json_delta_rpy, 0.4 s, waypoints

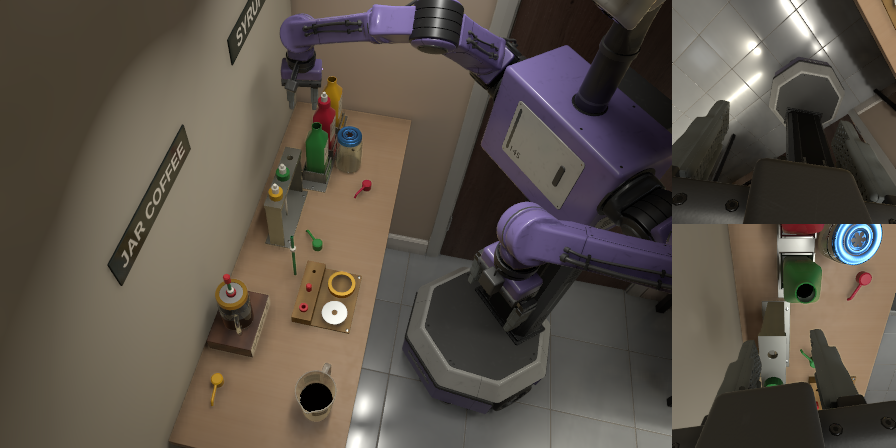R 451 -479 303, 0 -1 -100, -87 49 0, 46. L 409 224 410, 0 0 -100, 0 -100 0, 94. Base. Camera 872 484 1280, -27 -50 -82, -89 46 1

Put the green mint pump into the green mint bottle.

{"right": {"position": {"x": 88.9, "y": 83.8, "z": -18.9}, "rotation": {"roll": 0.5, "pitch": -0.5, "yaw": 41.3}}, "left": {"position": {"x": 0.5, "y": -0.9, "z": 0.5}}}
